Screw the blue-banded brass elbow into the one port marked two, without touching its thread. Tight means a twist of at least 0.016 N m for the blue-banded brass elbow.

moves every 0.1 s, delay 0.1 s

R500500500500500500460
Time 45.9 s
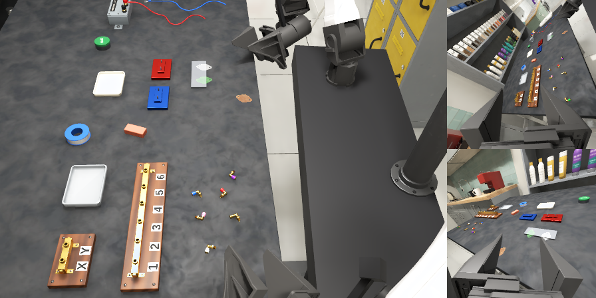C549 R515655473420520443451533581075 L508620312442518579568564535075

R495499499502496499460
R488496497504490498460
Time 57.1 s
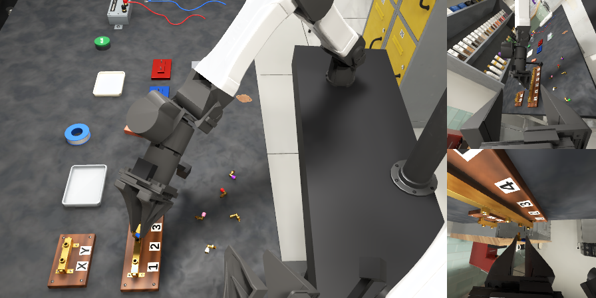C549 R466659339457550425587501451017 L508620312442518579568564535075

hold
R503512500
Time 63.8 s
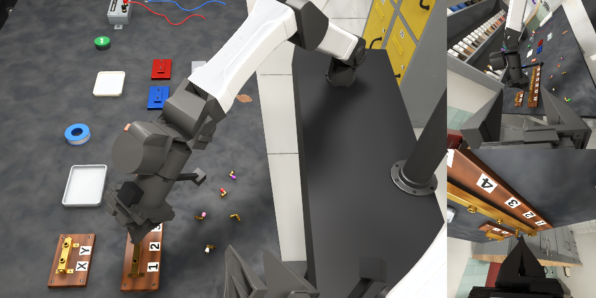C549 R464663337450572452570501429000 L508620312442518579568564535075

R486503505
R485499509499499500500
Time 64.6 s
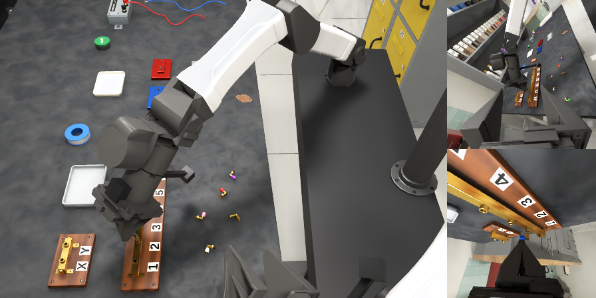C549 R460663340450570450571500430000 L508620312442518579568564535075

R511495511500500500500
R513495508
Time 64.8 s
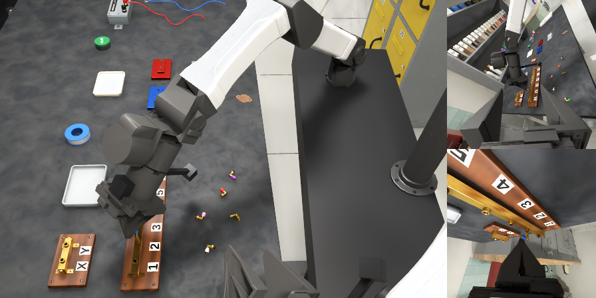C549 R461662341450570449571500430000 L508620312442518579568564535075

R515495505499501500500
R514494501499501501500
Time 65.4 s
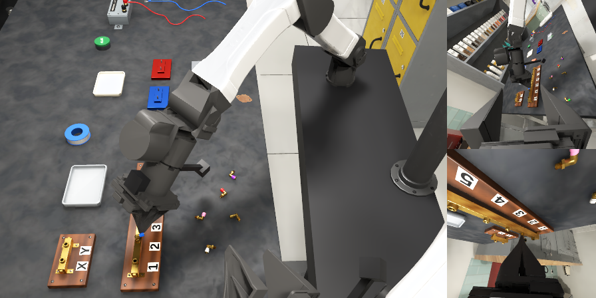C549 R467663342449571451570501429000 L508620312442518579568564535075

R501504485501500499500
R497505486
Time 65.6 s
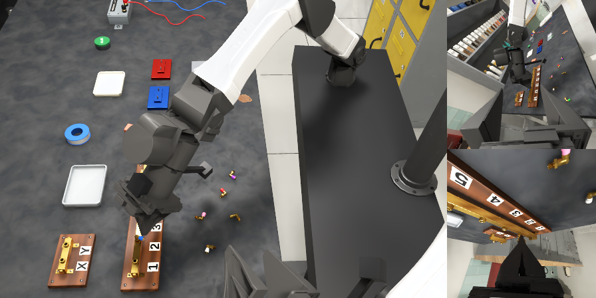C549 R468663341449571452570501429000 L508620312442518579568564535075

R496508488502499498500
R493510490
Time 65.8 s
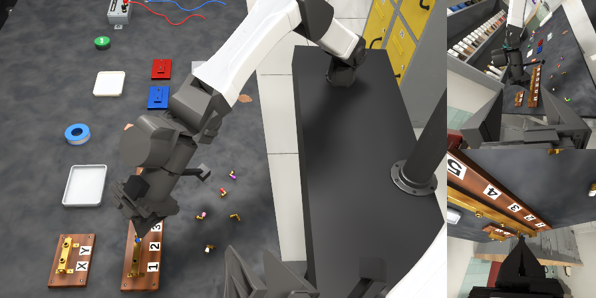C549 R467662339449571452570502428000 L508620312442518579568564535075

R490510493
R489509496
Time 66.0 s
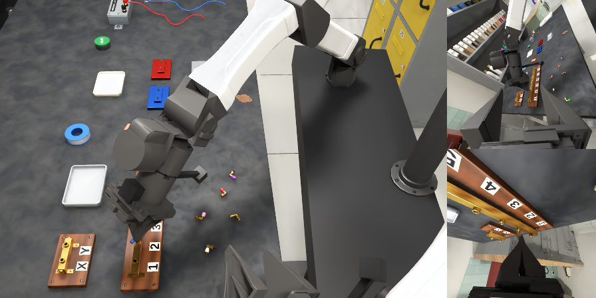C549 R465662338449572452570502428000 L508620312442518579568564535075

R489506500501498499500
R488503504
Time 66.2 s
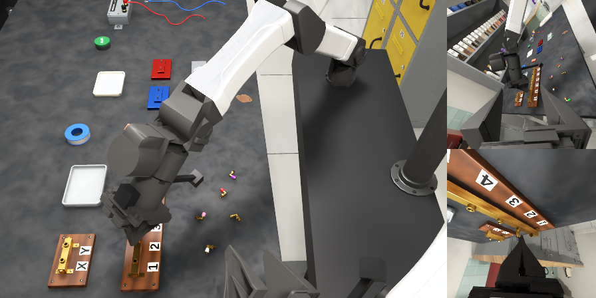C549 R463663336450572452570502429000 L508620312442518579568564535075

R486500508499499500500
R486495511498500501500
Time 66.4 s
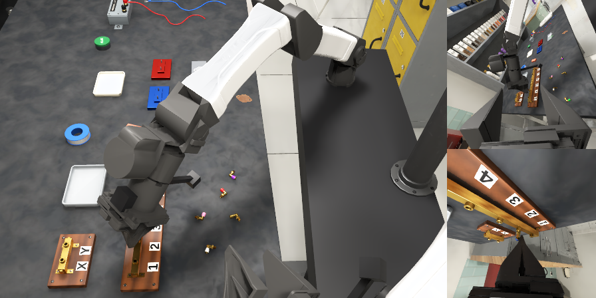C549 R462663336451572451571501430000 L508620312442518579568564535075

R487490512498501503500
R493491513498501503500
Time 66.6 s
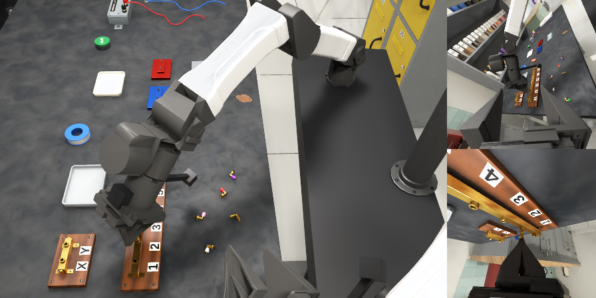C549 R461663337451572450572500430000 L508620312442518579568564535075

R501493513
R507494511499500501500
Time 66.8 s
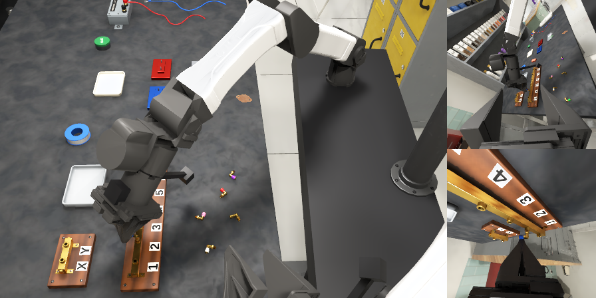C549 R459663339450571450571501430000 L508620312442518579568564535075

R511494509
R513495508
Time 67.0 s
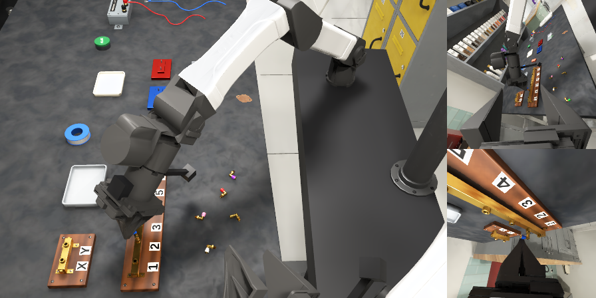C549 R460662340449570449571500430000 L508620312442518579568564535075

R514495507
R515495503
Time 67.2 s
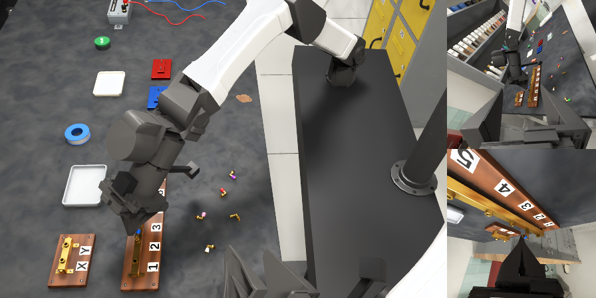C549 R463662342449570449571500430000 L508620312442518579568564535075

R515495499
R514496493499501500500
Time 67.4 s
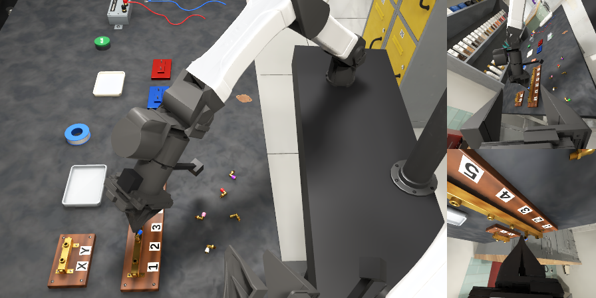C549 R464662343450570450571501429000 L508620312442518579568564535075

R512497490499501500500
R508499487500500500500
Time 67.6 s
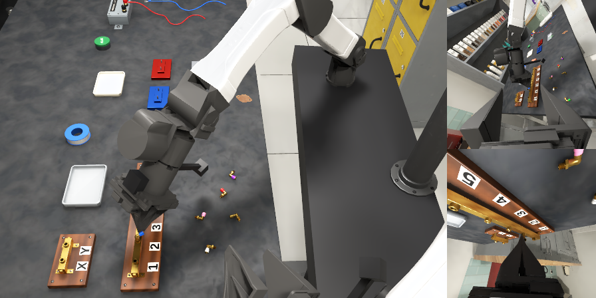C549 R467663342450571451571501429000 L508620312442518579568564535075

R505502485
R503503486500499499500
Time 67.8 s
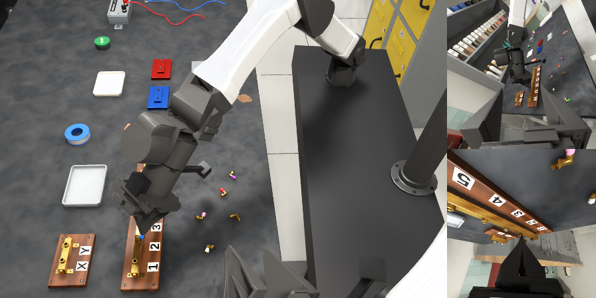C549 R468663342449571452570501429000 L508620312442518579568564535075

hold
R502501487
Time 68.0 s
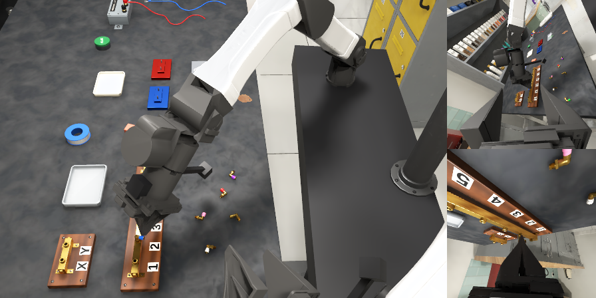C549 R468664341450573453570502428000 L508620312442518579568564535075

hold
hold
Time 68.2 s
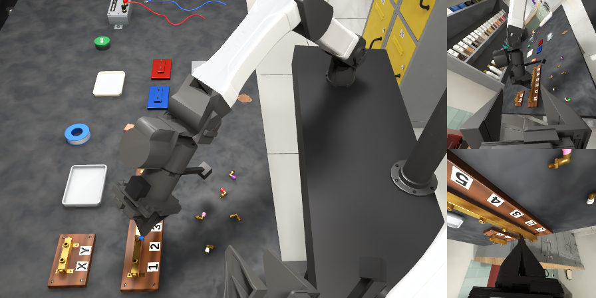C549 R468664341450573453570502428000 L508620312442518579568564535075

R500494498497490502500
R498490507496481503500
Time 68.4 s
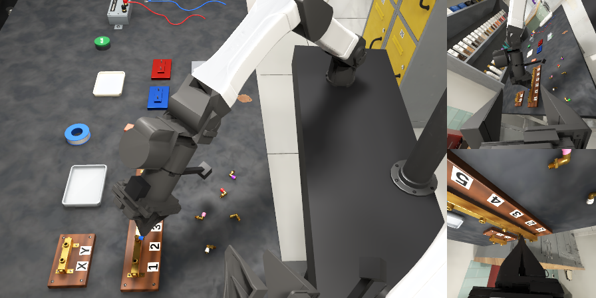C549 R468664341450573454570502428000 L508620312442518579568564535075

R500490512495471503500
R502491511496467502532
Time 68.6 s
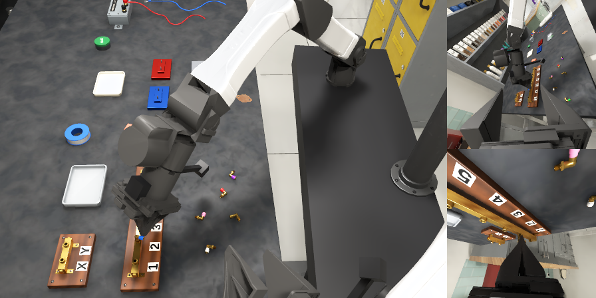C549 R467664342453572449575502434000 L508620312442518579568564535075

R498494506496467502500
R494497500496472502500
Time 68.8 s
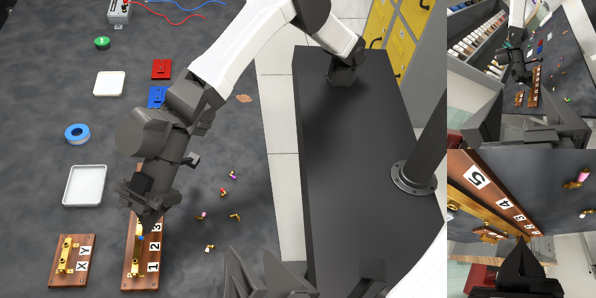C549 R468664344465572440587501450000 L508620312442518579568564535075

R493498492497481502500
R495502486
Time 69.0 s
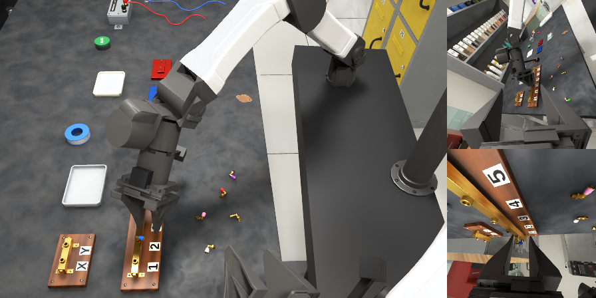C549 R468663345475570433594501467032 L508620312442518579568564535075

R496507489
R499511490502499498500
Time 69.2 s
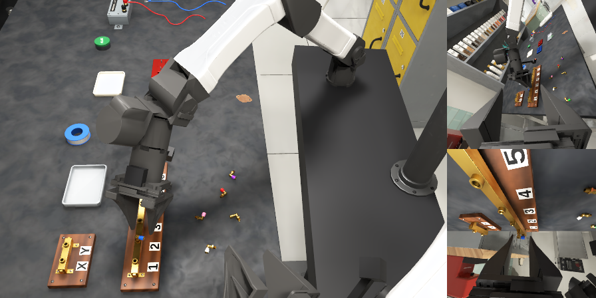C549 R467661342479568430596503474032 L508620312442518579568564535075

R501510492
hold
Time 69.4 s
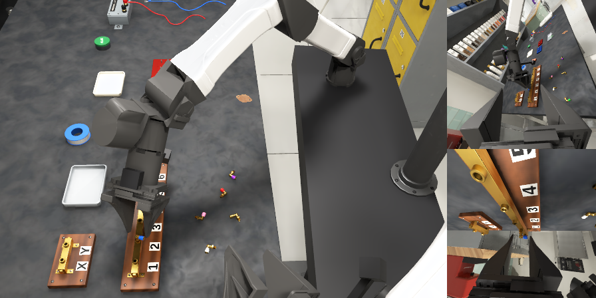C549 R466662340479568430596503474032 L508620312442518579568564535075

R503505496
hold
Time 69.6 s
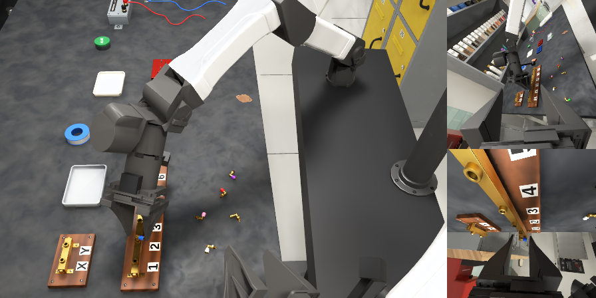C549 R466663340480569430596502474032 L508620312442518579568564535075

R503504497500500499497
R502504497500500499496
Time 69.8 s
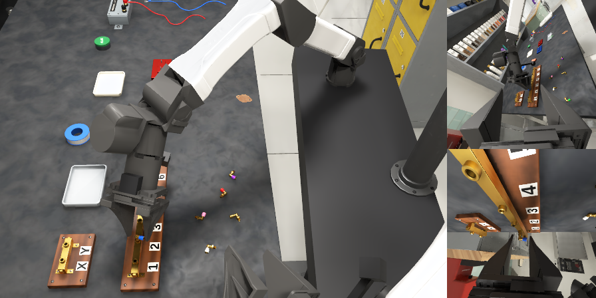C549 R466663339480569430597502474032 L508620312442518579568564535075

hold
R502504497501500500497
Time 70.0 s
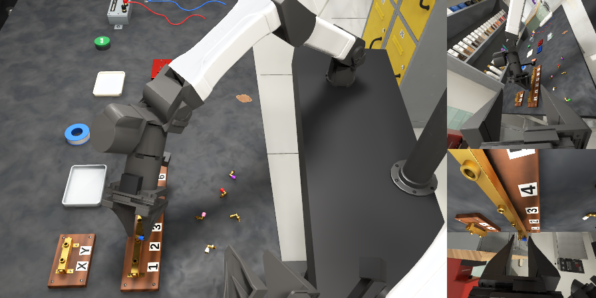C549 R466663339480569430597502474028 L508620312442518579568564535075

hold
R502504498501500499497
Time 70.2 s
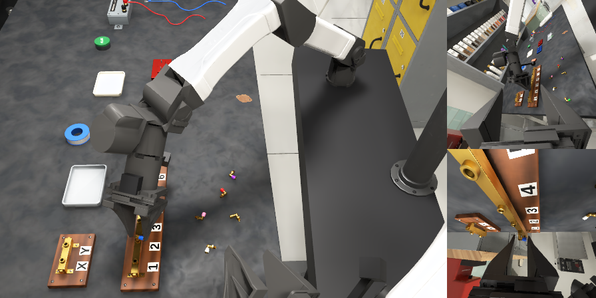C549 R466663339480569430597502474025 L508620312442518579568564535075

R501504499500500499500
R501504498500500499497
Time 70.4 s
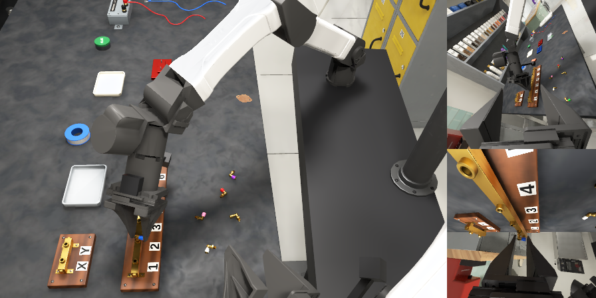C549 R466663339480569430597502474022 L508620312442518579568564535075

hold
R501504499500500499497
